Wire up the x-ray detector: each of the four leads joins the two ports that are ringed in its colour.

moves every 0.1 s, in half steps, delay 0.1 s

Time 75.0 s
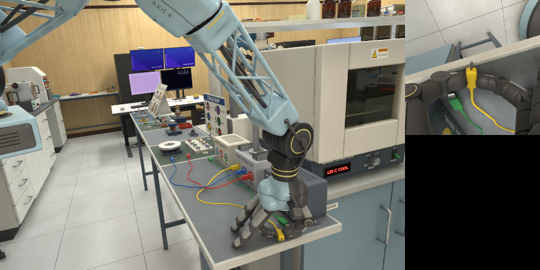C515 R540612400496599510400495503010t500481657i530611668m500514659r470608670e472460358

R498490501501498497500i500498502r500495502
R492478498501496497500r500495503
R465478489501494497500r500495503
R436488482501492497500r500495502
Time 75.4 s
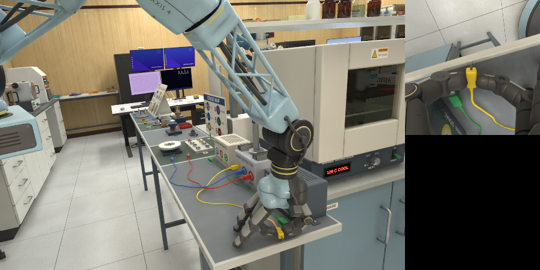C515 R539610401496599510400495502010t500481657i530608671m500514659r470600674e471458357

R422494478501490497500r500498500
R421496479500490500500i500499500r500499500
R422498481501492502500r500498501
R422502481501492502500i500498501r500498501
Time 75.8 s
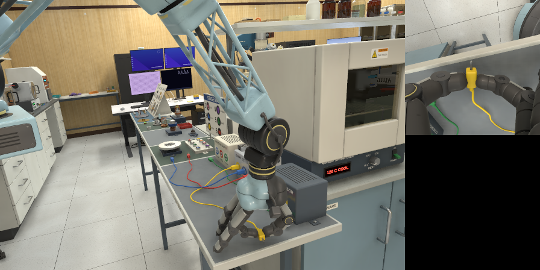C515 R525608396497599510400497495010t500481657i530607671m500514659r470596675e465449353

R428506480500492500500i500495503
R439510483498492501500
R461516491499494503500
R485520497501496502500t500505498m500492496
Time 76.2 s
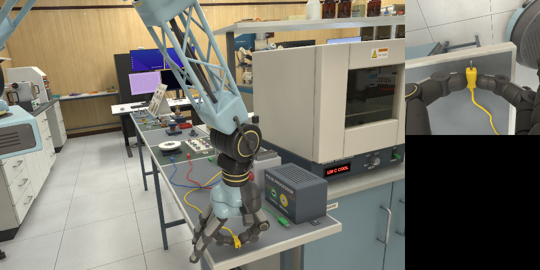C515 R510609392496600509401497490010t500481657i530603673m500514659r470595676e461443351

R497514499t500502500i500501499m500497499
Rt500499500i500502499m500500501
Rm500501500
Rt500499499
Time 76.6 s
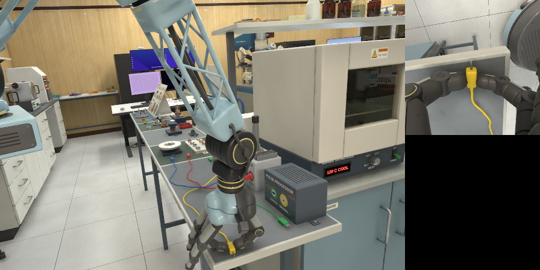C515 R508612392495599510401497488011t500480658i530603673m500515660r470595676e462445350

Rt500499499m500501499
Rt500497500m500502499
Rt500494500i500506496m500507499r500510495
Ri500511492m500506500r500517491
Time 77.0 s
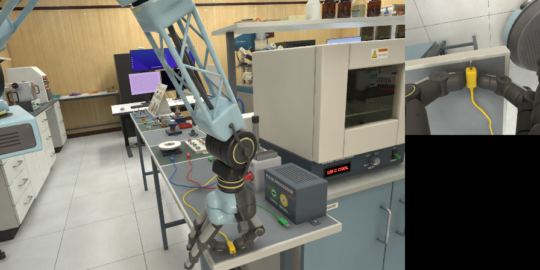C515 R508612392495599510401497488015t500479657i530604672m500517660r470595676e462445350

Rt500498500i500516489r500520488
Ri500513490r500516489
Ri500510492r500513490
Rr500509493
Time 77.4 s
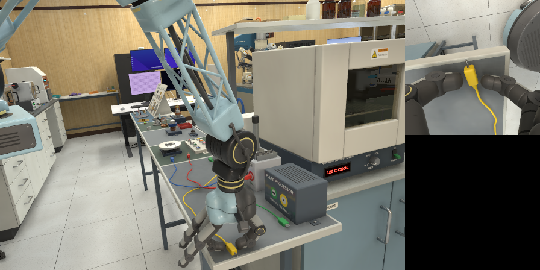C515 R508612392495599510401497488024t500475657i530619662m500522660r470615665e462445350

Rr500506495
hold
R500498500i500501499
R500484500
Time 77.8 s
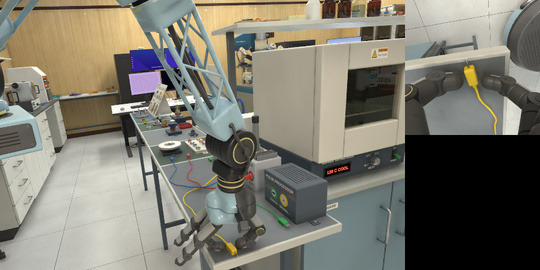C515 R508612392495599510401497488024t500475657i530624658m500522660r470624657e462445350

R501468502500502500500
R504456507503514501500
R510456515504528500500
R520468528504536500500
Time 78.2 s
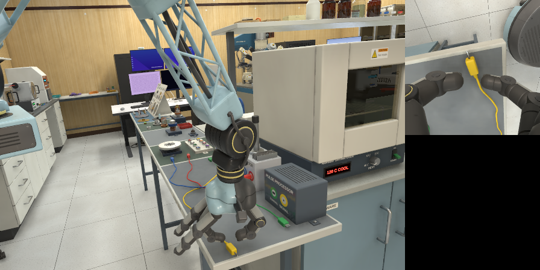C515 R509605393496599511400497495024t500475657i530624657m500522660r470624657e459441350

R526484540506538499500
R532496546506538499500
R532502546506536499500
R532502546506536499500
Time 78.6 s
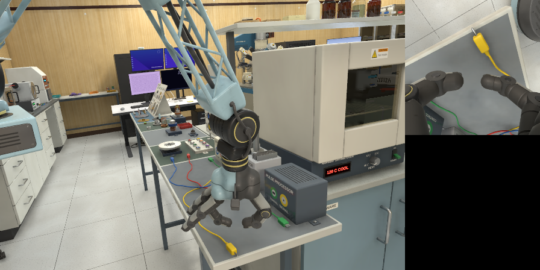C515 R514602401500599515403497522024t500475657i530624657m500522660r470624657e460438355

R530502547505536497500
R530502547507538496500
R530502547506538494500
R530502547504536495500
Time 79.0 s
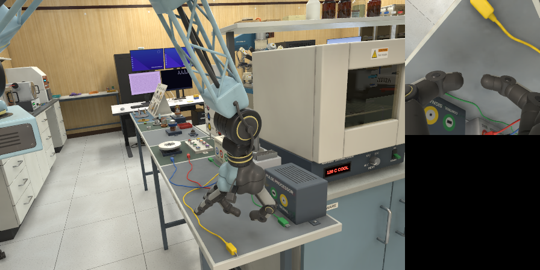C515 R521603411507598519412497548024t500475657i530624657m500522660r470624657e464438363

R531500549504536495500
R532502546504536495500
R534502543504536495500
R541502537503536494500
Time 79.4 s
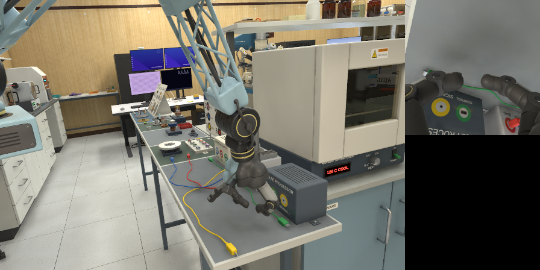C515 R528603421515597519428497569024t500475657i530624657m500522660r470624657e468436376

R545502533503536494500
R543502525502532495500
R541502517500528496500
R533500512501516497500
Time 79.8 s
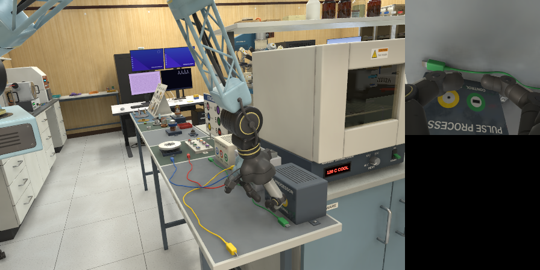C515 R537603427523596517447498585024t500475657i530624657m500522660r470624657e471436390

R525500509
R514500504
hold
hold
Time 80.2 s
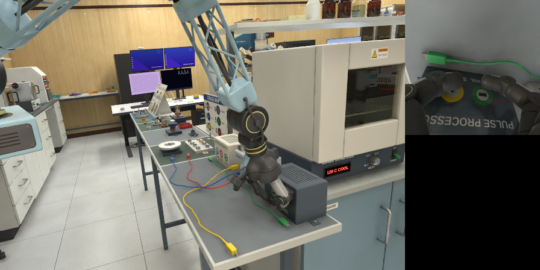C515 R542604429524596516451498587024t500475657i530624657m500522660r470624657e472438394

R499500498
hold
hold
R500504504
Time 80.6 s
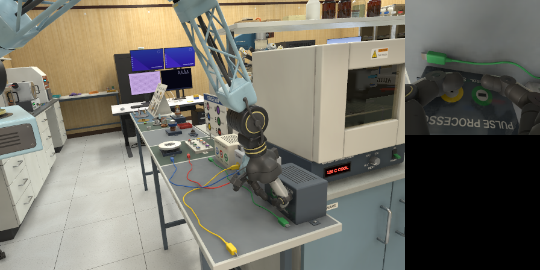C515 R542604429524596516451498587024t500475657i530624657m500522660r470624657e472438394

R502512508
R503522514
R503528519499500498500
R501528515
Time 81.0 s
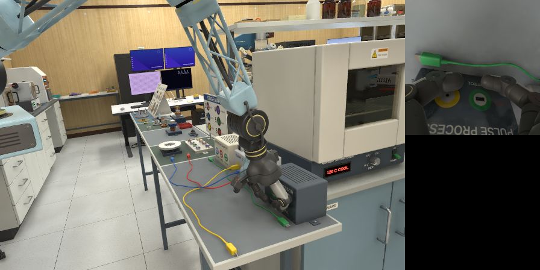C515 R542607431524596516451498587024t500475657i530624657m500522660r470624657e473440396

R500528509
R501522502
R501514502500502500500
R496506500500504500500
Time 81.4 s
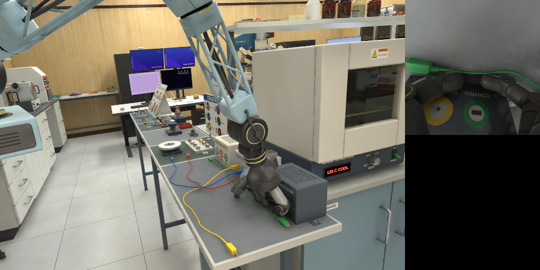C515 R543612433525596516451498587024t500475657i530625657m500522660r470624657e476444399

R486502496499510503500t500500501
R475502491498520505500
R467502488498530505500
R459500488497536506500t500500501
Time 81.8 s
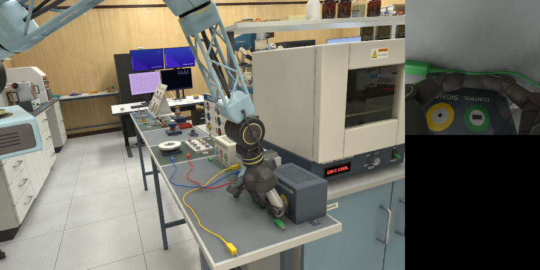C515 R539612432524596513461497592024t500475658i530625657m500522660r470624657e475443402

R457500484498538508500t500498501m500502500
R457500484499536507500t500497501
R458500482499536507500m500502500
R458500482500536509500t500497500
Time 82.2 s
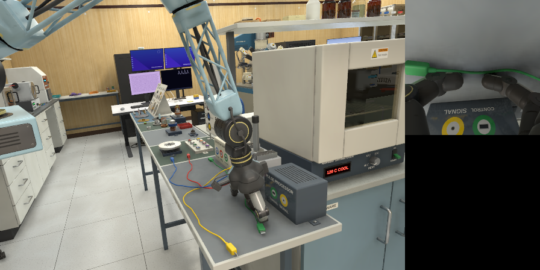C515 R531612428522597506486497599026t500474658i530625657m500524660r470624657e473439412

R459500483500536509500t500497500
R461500482500536509500
R461498482502536508500
R467494486501536506500
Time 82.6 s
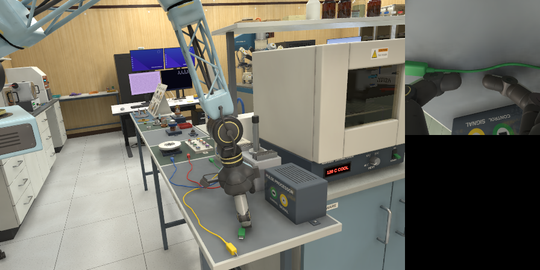C515 R522612425517598502513496599029t500472658i530625657m500525660r470624657e471436417

R475488488500536504500
R488478495500536504500t500501500
R495474496500536504500
R500478487499536503500
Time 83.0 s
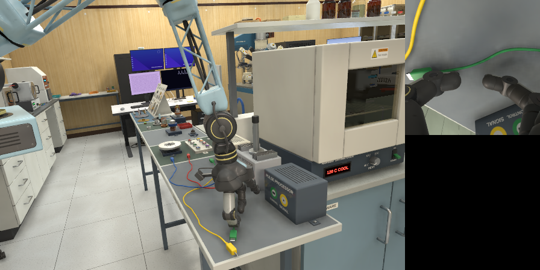C515 R518609423514599499539495592030t500472658i530625657m500525660r470624657e469433421

R500484479499536503500t500501500
R501490472501536502500
R500492470501536502500
R501494468501538502500
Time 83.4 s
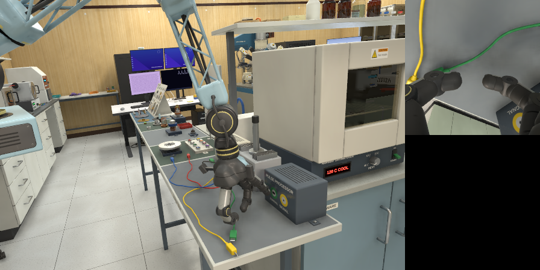C515 R518606418512599496562496578029t500473658i530625657m500525660r470624658e467431424

R501494472499538503500r500501499
R504494469498538501500e498504522
R501496472501536502500e499504519
R499496478501528502500e501504511
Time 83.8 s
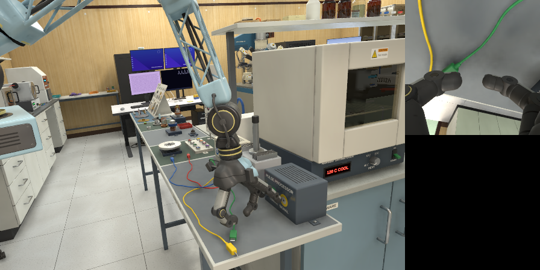C515 R518605412509599493581496559029t500473658i530625657m500525660r470624657e466431426

R500498484500518500500e501502506
R501500493500510500500e500502504
Re499502503
hold
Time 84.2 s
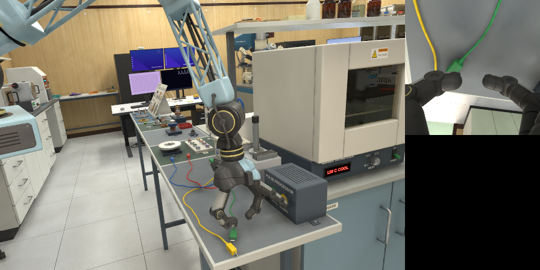C515 R518605409508599493588496548029t500473658i530625657m500525660r470625657e467431427

hold
R496500500500506500500
R492502498500516500500
R488504495498528501500
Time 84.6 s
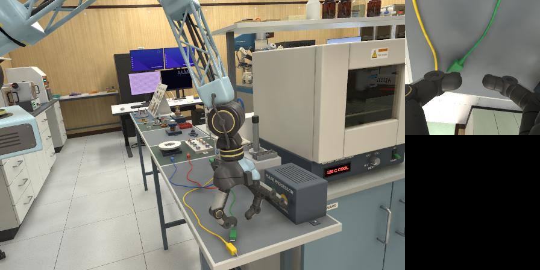C515 R517605409508599493589496545029t500473658i530625657m500525660r470625657e466431428

R486508494498534501500
R484510495500538500500
R486510494499538498500
R488512495499538498500
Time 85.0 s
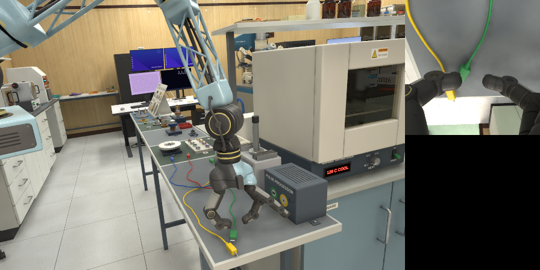C515 R514606408505599491598497521029t500473658i530625657m500525660r470625657e466433433

R489514497500536500500
R492520498500524500500
R496522497500512500500
R499520498
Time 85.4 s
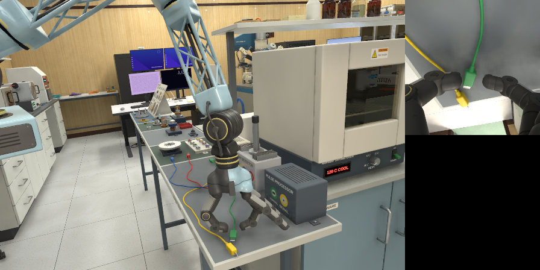C515 R512610407504599490600496500029t500473658i530625657m500525660r470625657e467436436

R500514500t500502500m500499500
R500508500500500500500t500505500m500495500
hold
R500502500t500504500m500495500
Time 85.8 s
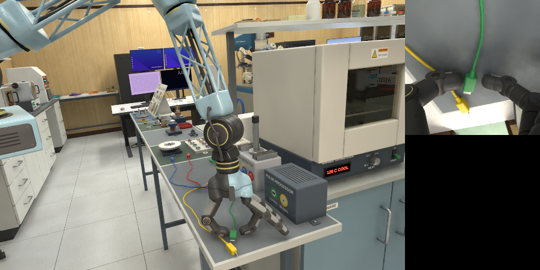C515 R512613407503599490600496499024t500475658i530625657m500522660r470625657e469439436

Rt500503500m500495500
Rt500503500m500495500
Rt500503500m500495500
Rt500502499i500499501m500495498r500499501
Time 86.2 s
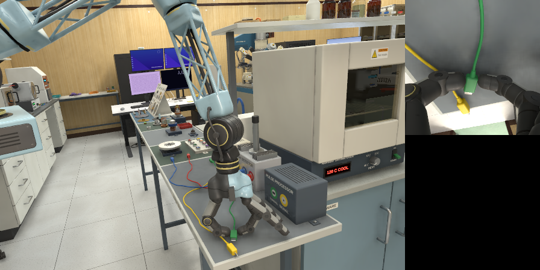C515 R512613407503599490600496499016t500478658i530625657m500517660r470625657e469439436

Rt500509495i500494505m500484491r500494505
Rt500516491i500493506m500475484r500493506
Rt500517490i500492506m500474483r500492506
Ri500492506r500492506
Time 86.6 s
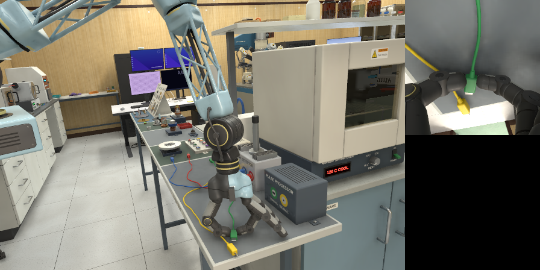C515 R512613407503599490600496499012t500480657i530619661m500515659r470619661e469439436

Rt500517491i500492506m500474484r500492506
Ri500492506r500492505
R497492499498496501500i500492505m500473483r500492505
R497482499499490503500i500492505r500492505
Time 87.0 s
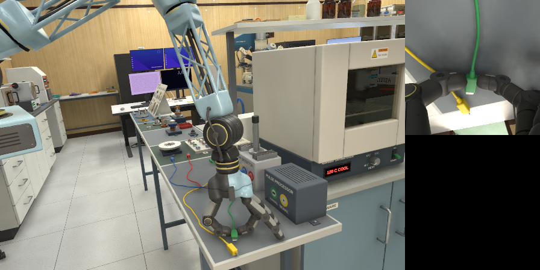C515 R512613407504599490600496499012t500480657i530615665m500515660r470609668e469439436

R499476503499478503500t500517490i500492505r500492505
R501474502501468502500i500492505r500492504
R502474504500462500500i500492505r500492504
R505474504500462500500i500492505r500494503
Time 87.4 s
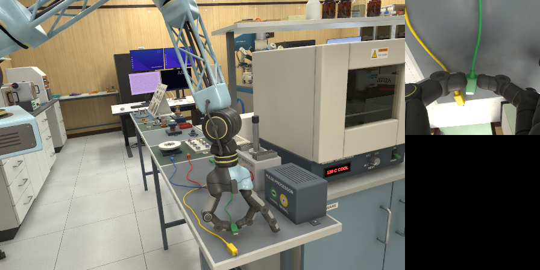C515 R512608407505599491598497517012t500480657i530605671m500515660r470600674e467434434

R506478511501462502500i500492504r500496502
R509480513501462502500
R511484517500462500500
R513486520500462500500
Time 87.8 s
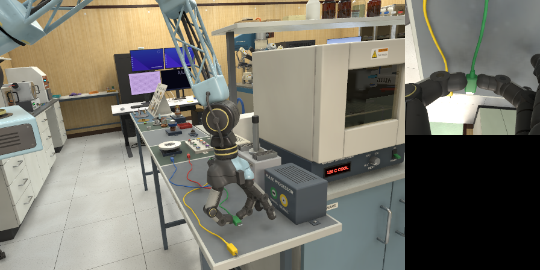C515 R514603409507599492590497544012t500480657i530596676m500515660r470595676e465429429

R515490519500462500500
R515494519500462500500
R513498520500462500500
R512498523500462500500
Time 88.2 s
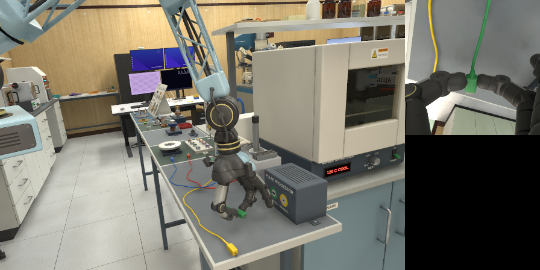C515 R517601414509599494574497567012t500480657i530596676m500515660r470595676e464427427

R514498522500462500500
R516500521500462500500
R516500521500462500500
R514500522502462499500
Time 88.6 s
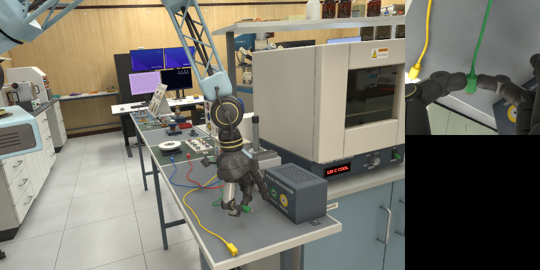C515 R520601418510599496552498585012t500480657i530596676m500515660r470595676e465428424

R514500522502462499500
R516500521501462502500
R516500521500462500500
R516500521500462500500
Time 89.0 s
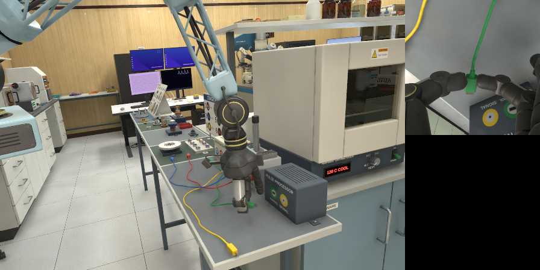C515 R523601423510599500526498596012t500480657i530596676m500515660r470595676e466428420

R515500519500462500500
R517500518500462500500
R519500519502462499500
R519500519502462499500
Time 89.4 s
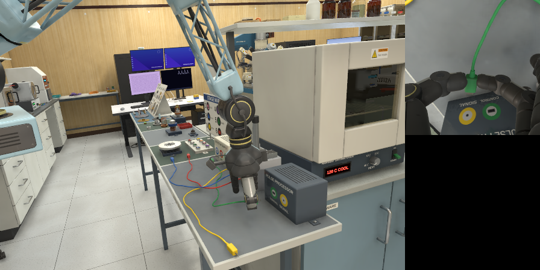C515 R526601427510599502498498600012t500480657i530596676m500515660r470595676e467430416

R520500516500462500500e508512482
R520502516500462500500e509514484
R520502512500466500500
R519500510502472499500
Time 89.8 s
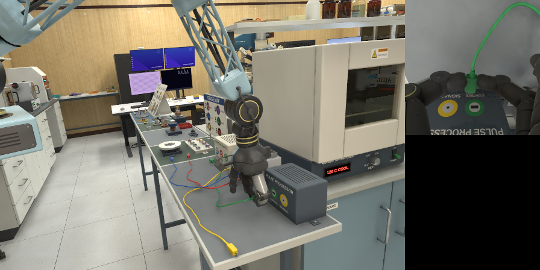C515 R531602431509599505471498596012t500480657i530596676m500515660r470595676e469432412

R520500507502482499500
R518502508500492500500
hold
R504500503
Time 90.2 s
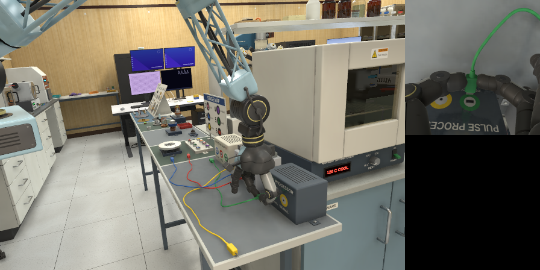C515 R535602432509599506460498592012t500480657i530596676m500515660r470595676e471435409

hold
hold
hold
R504500503500498500500
R506500503
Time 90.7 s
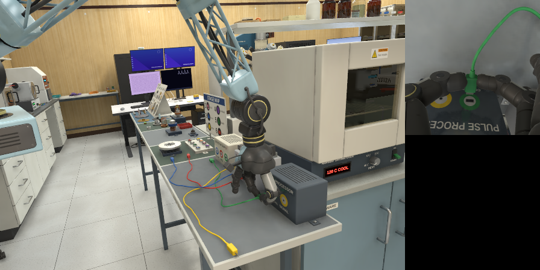C515 R535602432509599506460498592012t500480657i530596676m500515660r470595676e471435409

R509500504501496502500
R509500504
R510500501500498500500
R508500502498498501500
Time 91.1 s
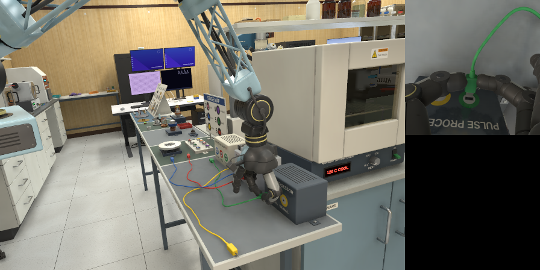C515 R536602433508599506458497591012t500480657i530596676m500515660r470595676e472436408

R508500502
R508500502
R506500503
hold
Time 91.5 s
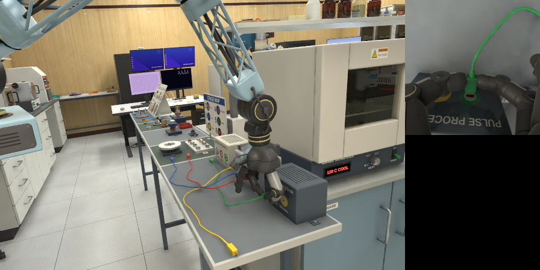C515 R538602434507600506457498590012t500480657i530596676m500515660r470595676e472438409

R504500503
hold
R505500502
R505500502502498499500
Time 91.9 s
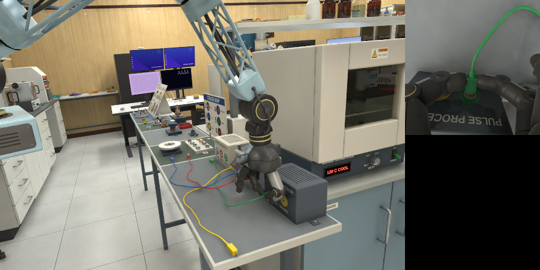C515 R539602434507600506457498590011t500480657i530596676m500515660r470595676e472438409

R506500503502496499500
R508500502500494500500
R512500505
R514498506500496500500
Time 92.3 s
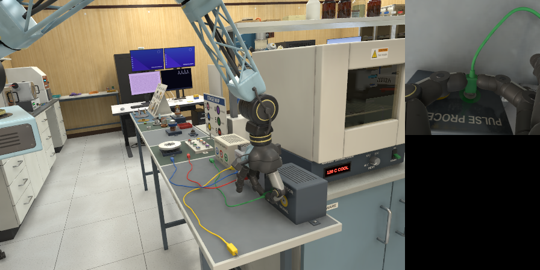C515 R539602434507600506455497589011t500480657i530596676m500515660r470595676e473438408

R515498508
R516500509
R516500509
R516500509
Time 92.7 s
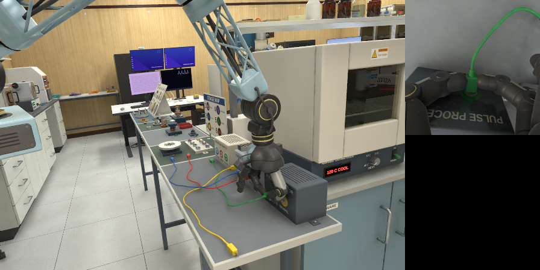C515 R541602434507600507454497589011t500481657i530596676m500515659r470595676e473439407

R501500502
hold
hold
hold
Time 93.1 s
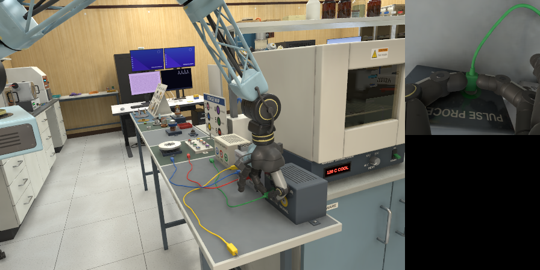C515 R541602435507599507454497589011t500480657i530596676m500515660r470595676e473439407

hold
hold
R496500502t500509496m500485493
Rt500500499m500499500
Rt500499500m500500501
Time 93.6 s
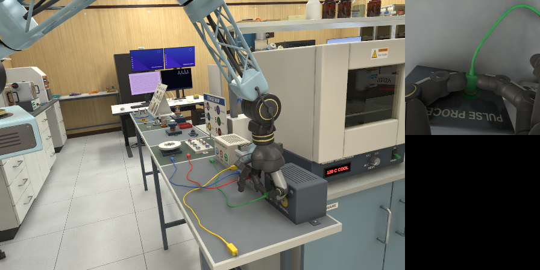C515 R541602435507600507454497589012t500480658i530596676m500515660r470595676e473439408

Rm500501500
Rt500500499
Rt500499499m500501499
R498500501503500501500t500496500i500502499m500505499r500502499
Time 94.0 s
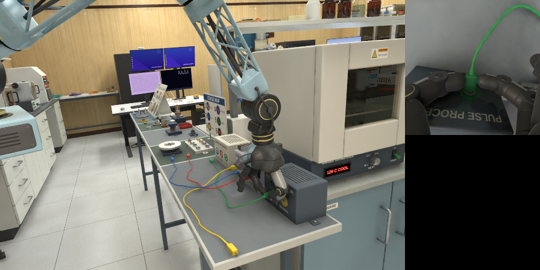C515 R541602435507600507454497589016t500478657i530596676m500517661r470595676e473439408

R497500499505502502500t500494500i500515492m500508499r500515492
R492502493513504502500t500494501i500519489m500506500r500520489
R485504490517508502500t500498500i500521486m500503500r500514492
R480506488518512499500t500501500i500515489r500516488
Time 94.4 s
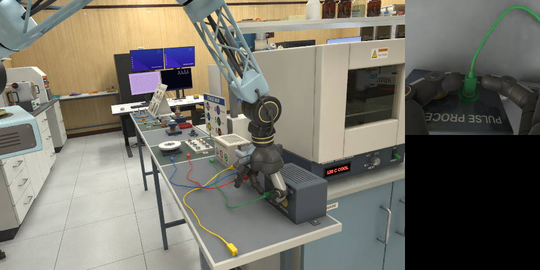C515 R539602434506599512456492589028t500473658i530611668m500524660r470611668e473440403

R476506490515512499500i500510492
R484504495511508499500r500509492
Ri500503498
Rr500502498
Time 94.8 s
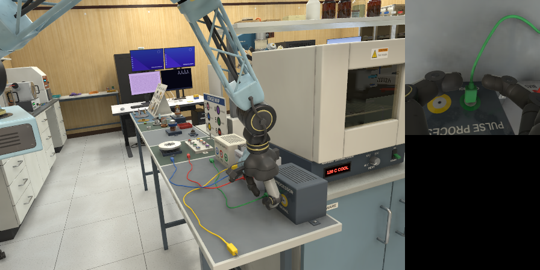C515 R536603433508598521462484591027t500474657i530623658m500524660r470623658e473440391

hold
Rt500501500m500499500
R498502501t500505500m500495500r500501500
Ri500502498
R499502503m500495500
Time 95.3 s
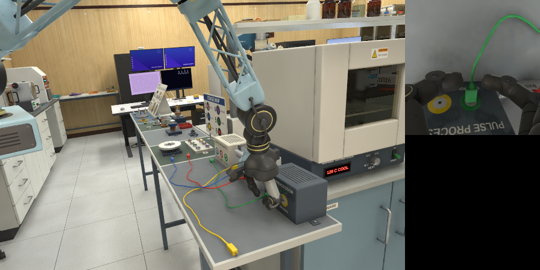C515 R536603433508597521462483591024t500475657i530623659m500522660r470625657e473440390

Rt500503500m500495500
Rt500503500m500495500
Rt500503500m500495500
Rt500504500m500496500
